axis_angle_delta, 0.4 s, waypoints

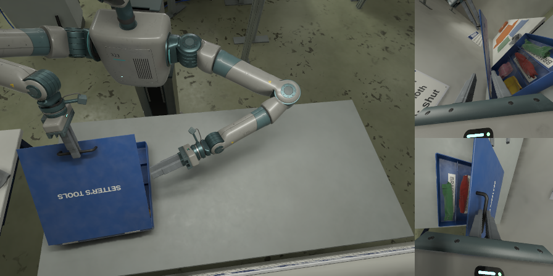R 549 -109 1226, 39 9 -92, 89 21 40, 10. L 562 145 1121, 48 -87 -11, -65 -27 -71, 45. Base. Camera 874 332 2045, -45 1 -89, -6 100 4

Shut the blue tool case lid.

right position: 0.0 0.1 0.0; rotation: -0.45 -0.09 0.89 0.9; gripper: 0.7
left position: -1.6 7.9 -0.5; rotation: 0.67 0.30 0.68 5.5; gripper: 4.9
base: 0.0 0.0 0.0
